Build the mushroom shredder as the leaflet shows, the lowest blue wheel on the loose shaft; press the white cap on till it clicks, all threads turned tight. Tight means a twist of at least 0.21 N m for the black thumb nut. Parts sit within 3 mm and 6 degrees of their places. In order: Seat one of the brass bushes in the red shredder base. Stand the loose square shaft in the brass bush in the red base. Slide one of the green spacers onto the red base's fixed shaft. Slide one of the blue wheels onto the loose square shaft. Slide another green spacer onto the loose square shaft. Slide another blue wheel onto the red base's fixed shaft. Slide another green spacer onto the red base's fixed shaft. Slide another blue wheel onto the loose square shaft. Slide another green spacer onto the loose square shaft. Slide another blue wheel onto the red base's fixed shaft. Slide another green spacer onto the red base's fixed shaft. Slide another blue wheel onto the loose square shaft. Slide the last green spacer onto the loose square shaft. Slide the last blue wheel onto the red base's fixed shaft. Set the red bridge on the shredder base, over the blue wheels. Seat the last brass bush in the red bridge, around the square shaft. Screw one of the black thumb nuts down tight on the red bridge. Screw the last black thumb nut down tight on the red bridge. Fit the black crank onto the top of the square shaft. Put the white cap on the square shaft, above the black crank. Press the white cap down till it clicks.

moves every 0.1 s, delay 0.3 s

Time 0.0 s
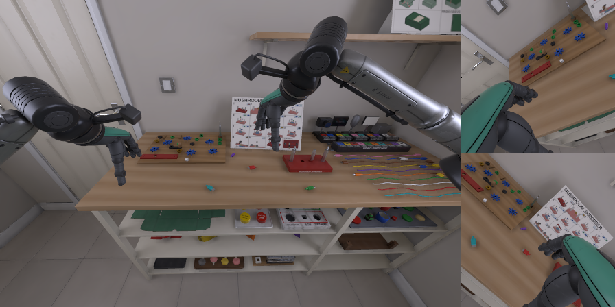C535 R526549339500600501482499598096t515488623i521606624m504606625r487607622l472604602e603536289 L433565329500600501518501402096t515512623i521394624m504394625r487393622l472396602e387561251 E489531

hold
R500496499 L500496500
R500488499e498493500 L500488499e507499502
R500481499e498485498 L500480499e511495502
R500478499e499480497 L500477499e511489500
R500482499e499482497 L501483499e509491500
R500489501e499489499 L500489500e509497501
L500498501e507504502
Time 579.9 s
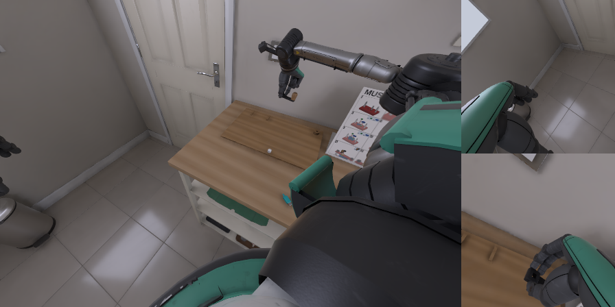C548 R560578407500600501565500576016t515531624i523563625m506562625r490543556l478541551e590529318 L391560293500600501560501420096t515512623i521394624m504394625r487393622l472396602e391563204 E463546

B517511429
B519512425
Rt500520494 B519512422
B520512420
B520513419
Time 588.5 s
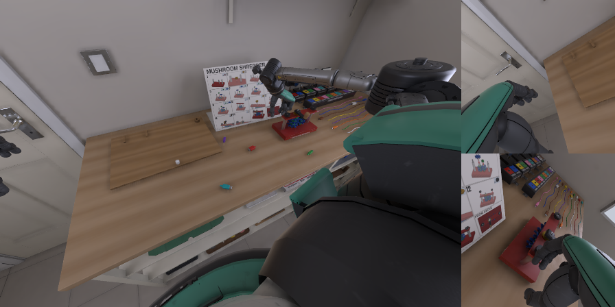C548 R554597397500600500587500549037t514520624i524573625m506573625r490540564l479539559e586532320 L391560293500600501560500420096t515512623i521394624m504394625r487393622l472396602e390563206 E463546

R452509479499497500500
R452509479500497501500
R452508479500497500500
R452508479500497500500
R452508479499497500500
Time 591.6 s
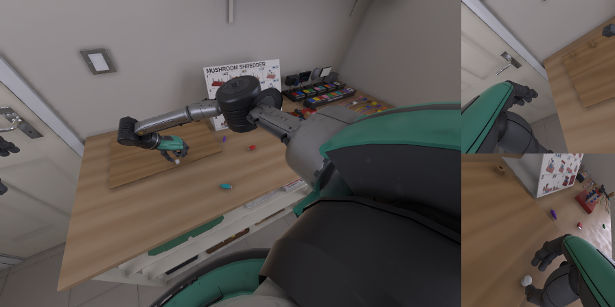C548 R448620351500600500575500566029t515525623i524570625m506569625r490540566l479539560e508543323 L391560293500600501560500420096t515512623i521394624m504394625r487393622l472396602e390563207 E463546

R501504500i500501500
R500504500
R500505500
R500505500
R500505500500500501500
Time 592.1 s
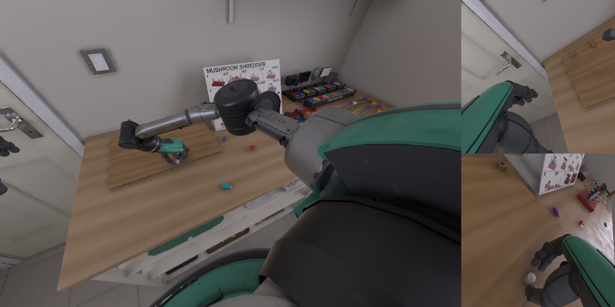C548 R448623351500600500575500566030t515524624i524570626m506570625r490540566l478539560e507545323 L391560293500600501560501420096t515512623i521394624m504394625r487393622l472396602e390563207 E463546

R500505499
R500505499
R500500500
hold
hold
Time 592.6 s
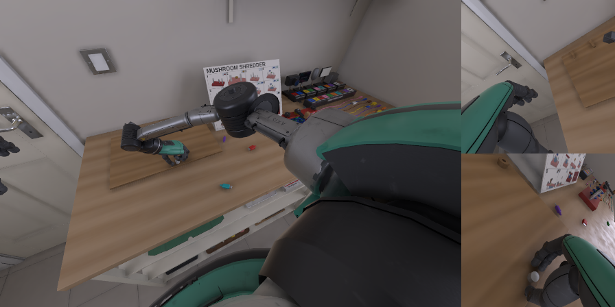C548 R448626351499600500575500566030t515524624i524570625m506570625r490540566l478539560e507546322 L391560293500600501560501420096t515512623i521394624m504394625r487393622l472396602e390563207 E463546

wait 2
Rm500501500
Rt500505500i500496500m500495500
hold
Rt500505500i500496500m500495500
R501500500t500505500i500496500m500495500
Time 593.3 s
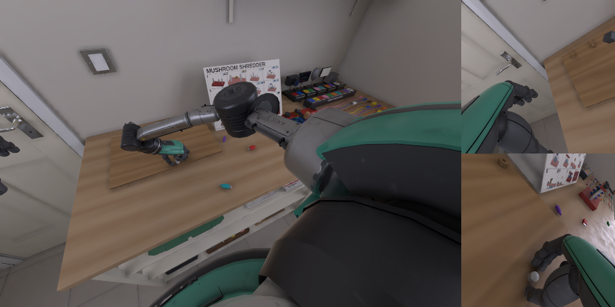C548 R448626351499600500575500566031t515524624i524570625m506570625r490540566l478539560e507546322 L391560293500600501560501420096t515512623i521394624m504394625r487393622l472396602e390563207 E463546

Rt500505500i500496500m500495500
Rt500505500i500495500m500495500
Rt500505500i500495500m500495500
R500500500t500506500i500495500m500495500
Rt500506500i500495500m500495500
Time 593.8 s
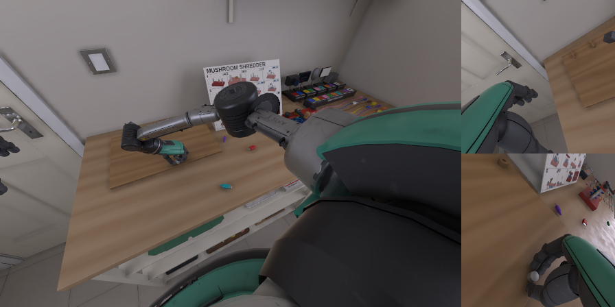C548 R448625351499600500575501566017t515530625i524563625m506562625r490540566l478539560e507546323 L391560293500600501560501420096t515512623i521394624m504394625r487393622l472396602e390563207 E463546

Rt500503499i500499500m500499500
Rt501509497i499497499m500497498r500500498l501500498
Rt501514495i498494498m499495497r500500497l501500497
Rt501516494i498493497m499493496r500500497
Rt501514495i499492497r500500497l501500497
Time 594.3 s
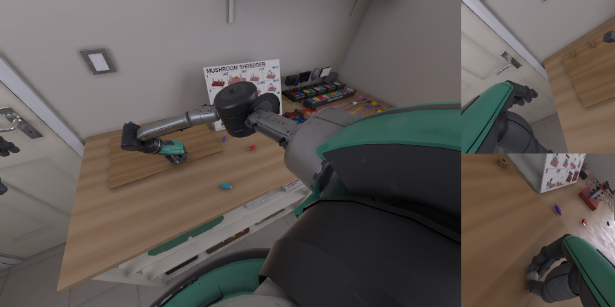C548 R448625351499600500575501566009t515533626i524559626m506557626r490540566l478539560e507546323 L391560293500600501560501420096t515512623i521394624m504394625r487393622l472396602e390563207 E463546

Rt502514495i499490496m500493497r500500497
Rr500500497l501500497
hold
R501493500i497491497r500500497l500500498
R501480500
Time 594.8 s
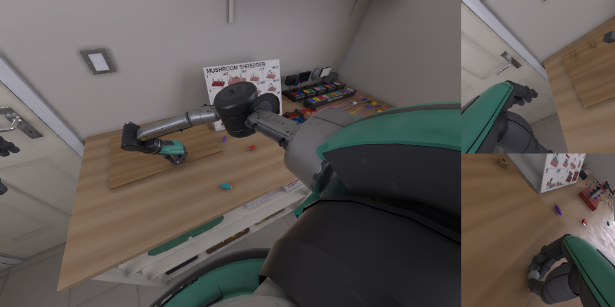C548 R448625351500600500575500566006t515536624i524559625m506556625r490540562l479539556e507546323 L391560293500600501560501420096t515512623i521394624m504394625r487393622l472396602e390563207 E463546

R509471504500501500500r500501497l500501498
R525471511500502499500
R539477517500504499500
R547485521500505500500r499501499l500501499
R549490522500505500500
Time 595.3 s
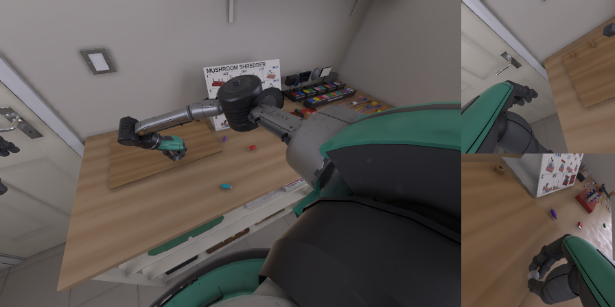C548 R450618351499600500575500566006t515536624i524559626m506555625r491540558l479539553e510542325 L391560293500600501560500420096t515512623i521394624m504394625r487393622l472396602e390563207 E463546

R550491523500505499500
R549492522500505499500r500502499l500501499
R549492522500505500500
R549491522500505500500
R550491522500505500500
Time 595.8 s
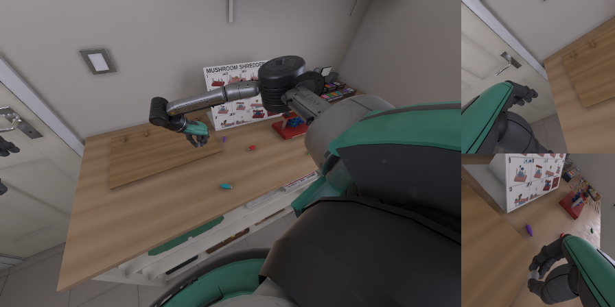C548 R474610362500600501581500559006t515536624i524559626m506555625r490541556l479541551e532535333 L391560293500600501560500420096t515512623i521394624m504394625r487393622l472396602e389563206 E463546

R549491522500505500500
R549491521499505499500
R549490521499505499500
R549489522500505500500
R549489522501505500500
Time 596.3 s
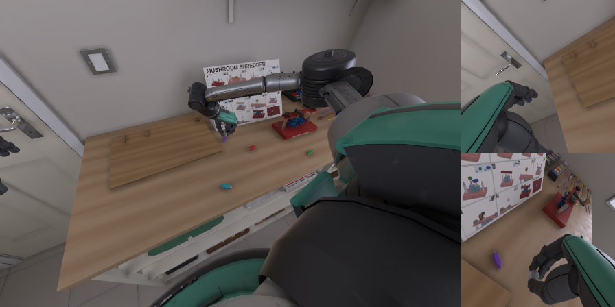C548 R501605374499600501586500551006t515536624i524559626m506555625r490543556l478542551e555532333 L391560293500600501560501420096t515512623i521394624m504394625r487393622l472396602e390563207 E463546

R549488521501505500500
R549488521500505499500
R548488521500505499500
R548487521500505500500
R548487521500504500500
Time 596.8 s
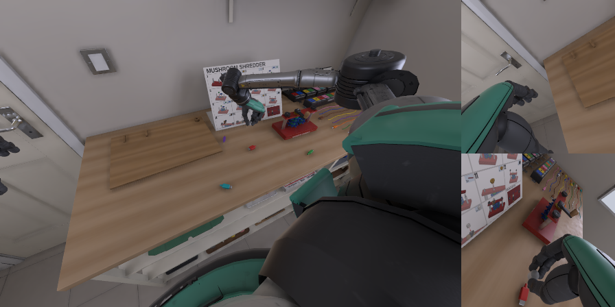C548 R528599385499600500590500543006t515536624i524559626m506555625r490543556l478542550e573531328 L391560293500600501560501420096t515512623i521394624m504394625r487393622l472396602e390563207 E463546

R548487521500504500500
R548486521501505500500
R548486521501505500500
R548486521500505500500e505495498
R547490520500505500500t501514496i498490496m500495498
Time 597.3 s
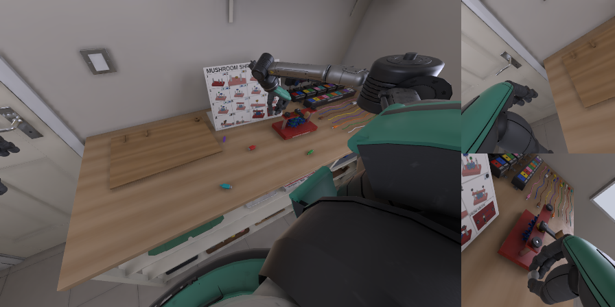C548 R554593397500600499594500535006t515536624i524559626m506555625r490543556l478542550e583531322 L391560293500600501560501420096t515512623i521394624m504394625r487393622l472396602e390563207 E463546

R545496520501505499500
R536506516501504499500
R519516509
R506519503
R501511501
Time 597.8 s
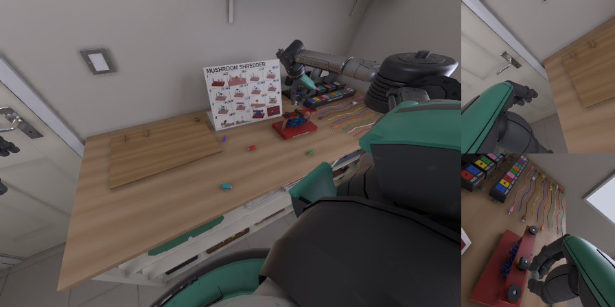C548 R580587408500600499597500526006t515535625i523558625m506555625r490543556l478542550e585530322 L391560293500600501560501420096t515512623i521394624m504394625r487393622l472396602e390563207 E463546

hold
hold
Rt502516495i499493498m500494497
R500501501
R499502503
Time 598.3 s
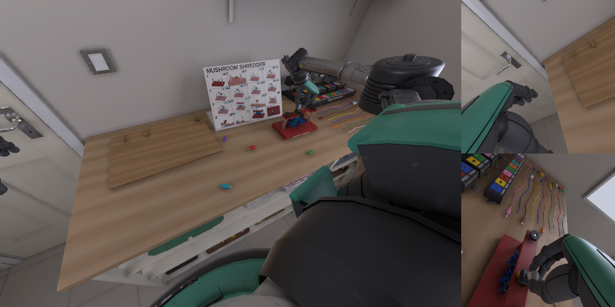C548 R586593410500600500597500525006t515535625i523558625m506555625r490543556l478542550e583531322 L391560293500600501560501420096t515512623i521394624m504394625r487393622l472396602e390563207 E463546

R499503503t501513496
R500504502t501510497i499494498m499495498
R500504500
R500504500
R500504500
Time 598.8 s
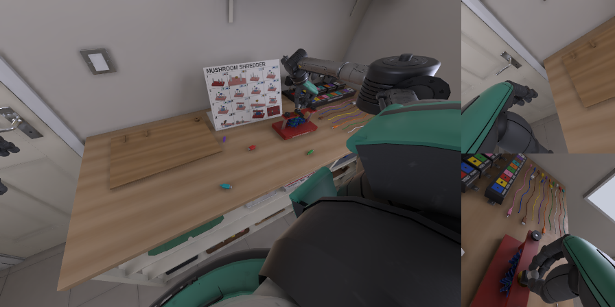C548 R585594411500600500597500525006t515536625i524559626m507556625r490543556l478542550e582531323 L391560293500600501560501420096t515512623i521394624m504394625r487393622l472396602e390563207 E463546

R500504500
R500506500t501512496i498493498
R500500500t501513496m500495498
hold
hold
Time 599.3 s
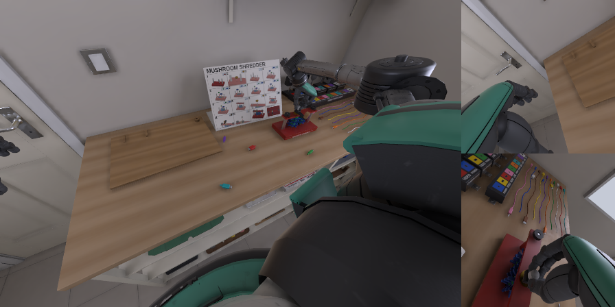C548 R585596412500600500597500525006t515536625i524559625m506555625r490543556l478542550e581532324 L391560293500600501560501420096t515512623i521394624m504394625r487393622l472396602e390563207 E463546

hold
hold
Rt501513495
Rt501509497i499495498m500497498
Rt500502500i500499500m500499500
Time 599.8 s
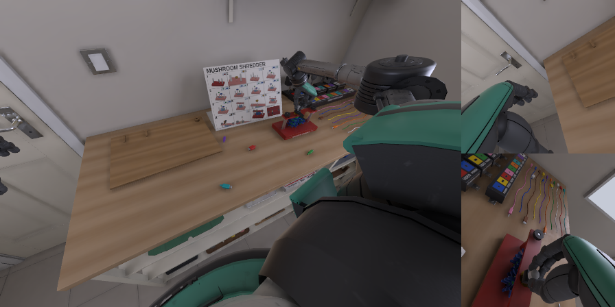C548 R585596412500600500597500525006t515536625i524559626m506555625r490543556l478542550e581532324 L391560293500600501560501420096t515512623i521394624m504394625r487393622l472396602e390563207 E463546

Rt500499500i500501500m500501500
Rt500499500i500502500m500502500
Rt500499500i500502500m500502500
Rt500498500i500503500m500503500
Rt500494500i500506500m500509500r500499502l500499501
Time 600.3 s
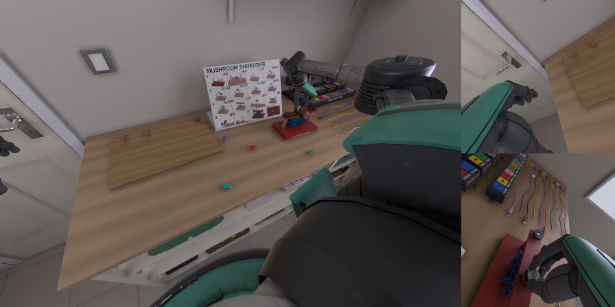C548 R585596412500600500597500525008t515535625i524560626m506556625r490543556l478542550e581532324 L391560293500600501560501420096t515512623i521394624m504394625r487393622l472396602e390563207 E463546

Rt500491499i499508499m500511500r500497503l500498505
Ri499505499r500498506l500499504
Rt500496500r500499504l501498504
Rl501499504
Rr500500502l501499504
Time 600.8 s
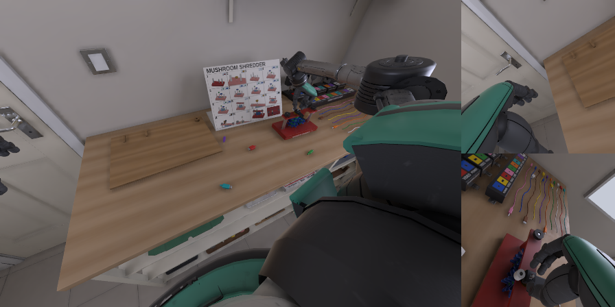C548 R585596412500600500597500525022t515529625i524567626m506565625r490542557l478541552e581532324 L391560293500600501560501420096t515512623i521394624m504394625r487393622l472396602e390563207 E463546

R501497501r500500502
R504491501r500500502
R508487502r500500502l500500501
R514491503r500500502
R516497503r500500502
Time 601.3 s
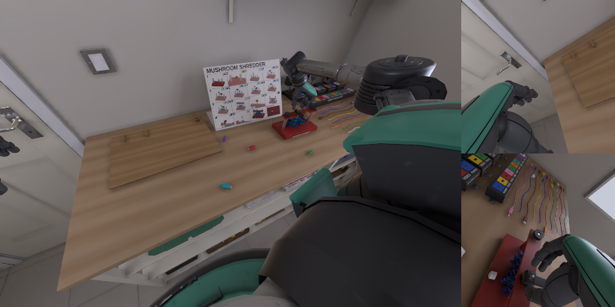C548 R585596412500600500597500525029t515525625i523569625m506569625r490540563l479539559e581532324 L391560293500600501560501420096t515512623i521394624m504394625r487393622l472396602e390563207 E463546

R510500502
R503500501
hold
hold
R500501500
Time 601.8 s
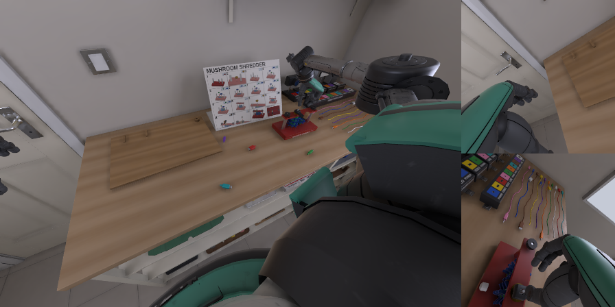C548 R591592413500600500597500525029t515525625i523569625m506569625r490540566l479539560e582531323 L391560293500600501560501420096t515512623i521394624m504394625r487393622l472396602e389563207 E463546

R500503500
R500506500
R500507500
R500506500
R500506500
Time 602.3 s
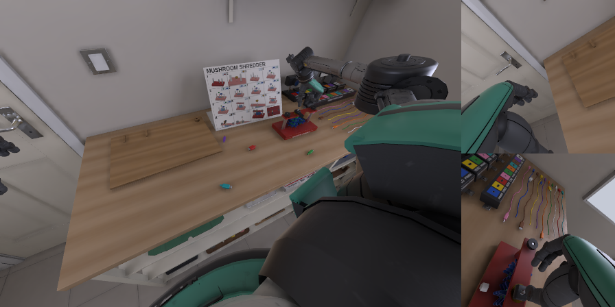C548 R591593413500600500597500525029t515525625i523569625m506569625r490540566l479539560e581532324 L391560293500600501560501420096t515512623i521394624m504394625r487393622l472396602e390563207 E463546

R500507499
R500507499
R501508500
hold
hold
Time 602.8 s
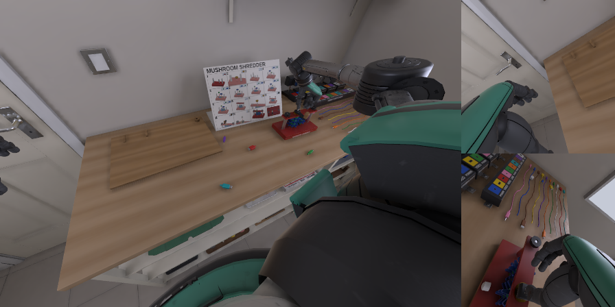C548 R591596413500600500597500525028t515526624i523569625m506569625r490540566l479539560e581532324 L391560293500600501560501420096t515512623i521394624m504394625r487393622l472396602e390563207 E463546

R502508501t500497500
R502510500t500497501
R502512500t501496501
R502514501
R502516501t501495502
R503517501t500494502
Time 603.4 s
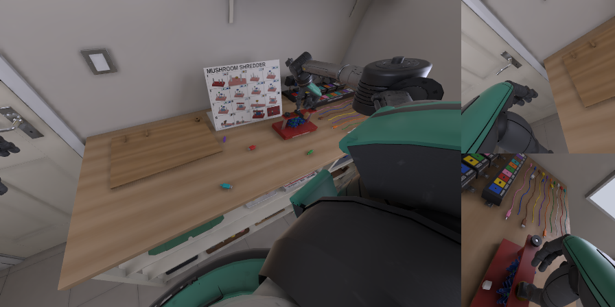C548 R591596414499600501597501525027t515527623i523569625m506569625r490540566l479539560e581533325 L391560293500600501560501420096t515512623i521394624m504394625r487393622l472396602e390563207 E463546

hold
R504518502t500492503
R504519502t500491503
Rt501490503
hold
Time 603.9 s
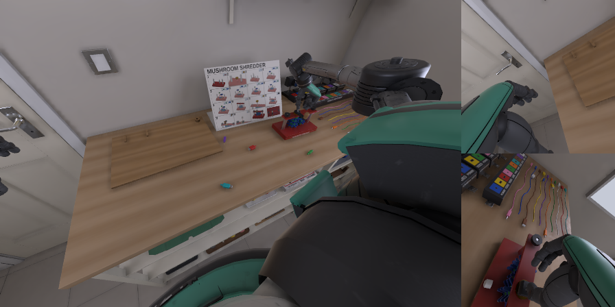C548 R591597414498600501597501525025t515528623i523569625m506569625r490540566l479539560e581533326 L391560293500600501560501420096t515512623i521394624m504394625r487393622l472396602e390563208 E463546

Rt500489503
Rt500488503
hold
Rt500488502
R503521501t500487502
hold
R502521502
R502522502t500487502
hold
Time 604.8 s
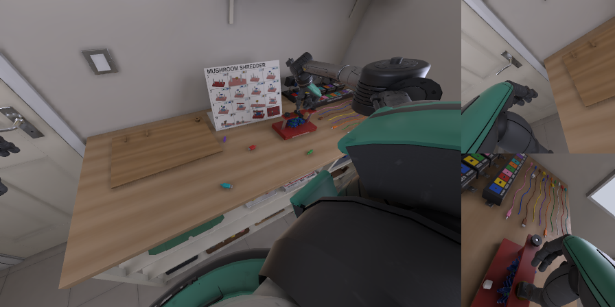C548 R591597415498600501597502524027t515527624i523569625m506569625r490540566l479539560e581533326 L391560293500600501560501420096t515512623i521394624m504394625r487393622l472396602e390563208 E463546

Rt500487503
hold
Rt500486503
hold
Rt500484502i500501500m500501500
R502513502
R502501502
R501483502498500497500t499485502
R500462501499500497500t499497500
R499455498t499509499
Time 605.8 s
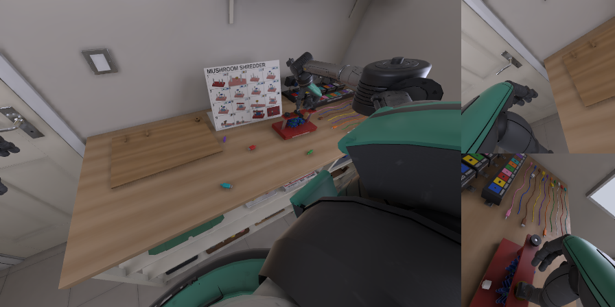C548 R592596414498600501597502524031t516523625i523570625m506570625r490540566l479539560e581533325 L391560293500600501560501420096t515512623i521394624m504394625r487393622l472396602e390563208 E463546

R499462496500500498500t500511498
R500477498
R500492501t500504499
hold
hold
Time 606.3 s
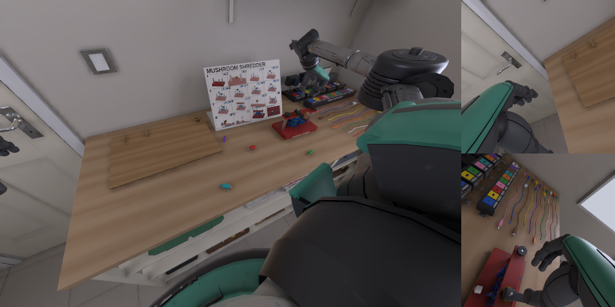C548 R591579413502600499597498524034t515521625i523570625m506570625r490540566l479539560e582529324 L391559293500600501560501420096t515512623i521394624m504394625r487393622l472396602e390563207 E463546

hold
R499501498
R498505495499500502500
R495512491498500504500
R493518486498501507500
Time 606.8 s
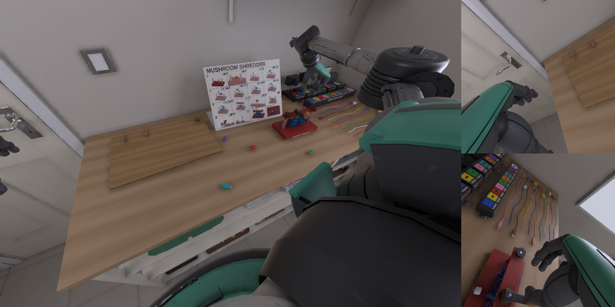C548 R591578413502600499597498524031t515523624i523570625m506570625r490540566l479539560e582528323 L391560293500600501560501420096t515512623i521394624m504394625r487393622l472396602e390563207 E463546

R492520479497502509500
R490518473497502510500e521510484
R490512468498503510500
R492504464498504510500
R494492462499504509500e527498473
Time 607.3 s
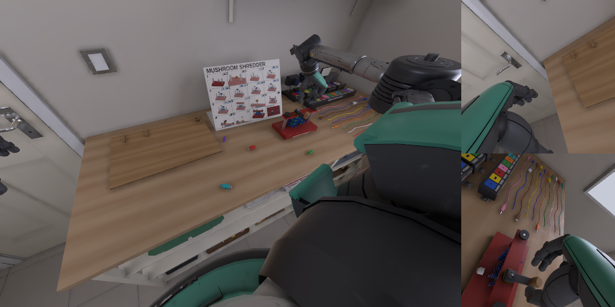C548 R587586405491599495597510522031t515523624i523570625m506570625r490540566l479539560e587530320 L391559293500600501560500420096t515512623i521394624m504394625r487393622l472396602e390563206 E463546

R495483459500503507500e526489470 Le500496496
R495474457501502504500e524482468
R493463451501502500500e524473463
R489453451502500497500e519464464
R487459456502498494500e510466472
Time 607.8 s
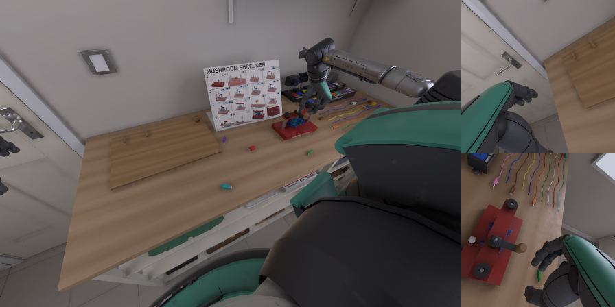C548 R583586387476597496596524516031t515523624i523570625m506570625r490540566l479539560e600532307 L391560293500600501560501420096t515512623i521394624m504394625r487393622l472396602e389562207 E463546

R485466460502497492500e505469477
R484471463501497491500e501469481
R485477467500497491500e497470485
R487483473500496491500e495474489
R490488479500497493500e495481492
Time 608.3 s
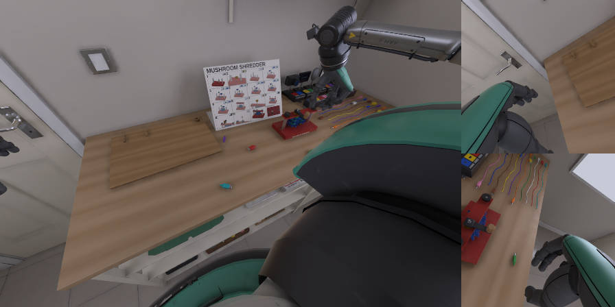C548 R577565363486599500597513519031t515523624i523570625m506570625r490540566l479539560e609516290 L391560293500600501560501420096t515512623i521394624m504394625r487393622l472396602e389562207 E463546

R493492486500498495500e497487495
R497496493e498494498
hold
hold
hold
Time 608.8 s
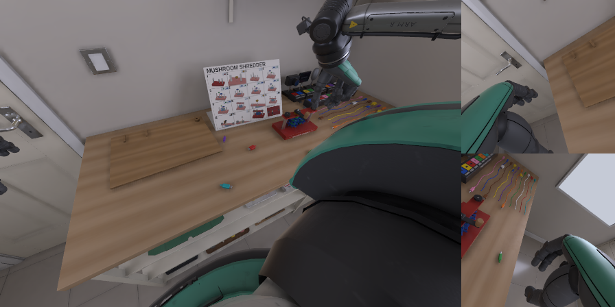C548 R571558351500600501597500524031t515523624i523570625m506570625r490540566l479539560e607503285 L391560293500600501560501420096t515512623i521394624m504394625r487393622l472396602e389562207 E463546

hold
Rt500499501i500501501
Rt500493502i499509503m500492495
Rt500484502i497518502m499481480
Rt500473500i494528499m500475462
Rt500473498i495525497m501483462
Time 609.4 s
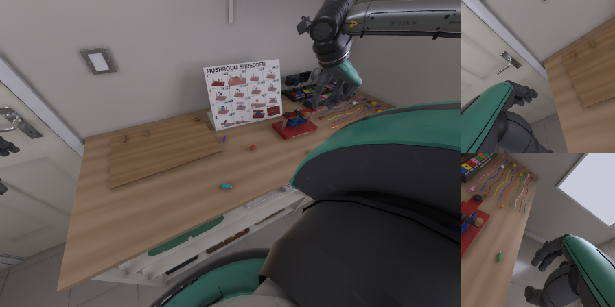C548 R571558351500600500597500524033t515523625i523571626m506569625r490540566l479539560e607503284 L391560293500600501560501420096t515512623i521394624m504394625r487393622l472396602e389562206 E463546

Rt500481497i495514497m501494472
Ri497506498m500499489
Rm500500495
Rm500501498
Rt500499500
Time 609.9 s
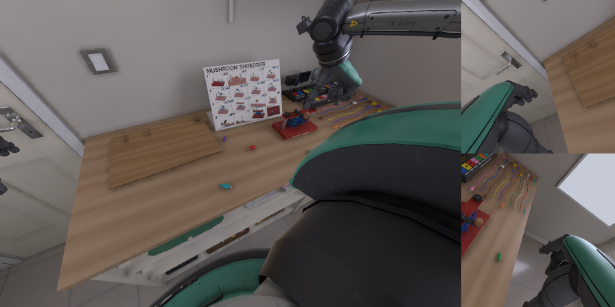C548 R571558351500600500597500524068t515490624i516603625m506543578r490540566l479539560e607503284 L391560293500600501560501420096t515512623i521394624m504394625r487393622l472396602e389562206 E463546

B499498502
B496496505
B493493508
B491490511
B489486515
B487484518
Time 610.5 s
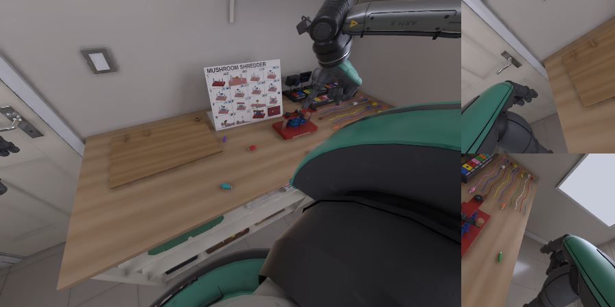C548 R571557351500600500597500524072t515487623i515605624m506544575r490540566l479539560e607503284 L391560293500600501560500420096t515512623i521394624m504394625r487393622l472396602e390562206 E463546

B484481520
B482479523
R501500499 B480477526
B479474529
B477472531
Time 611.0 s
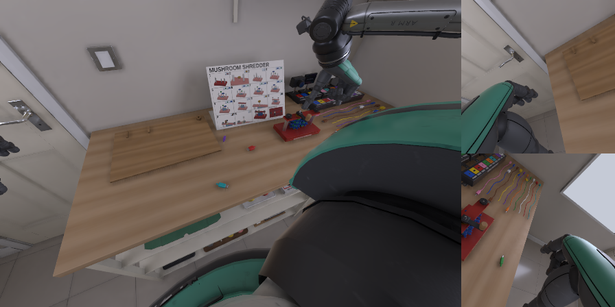C548 R571558351500600500597500524071t515488623i515605624m506544575r490540566l479539560e607503284 L391560293500600501560500420096t515512623i521394624m504394625r487393622l472396602e390562206 E463546

B475470534
B473468535
B472466537
B471465539
B470463540
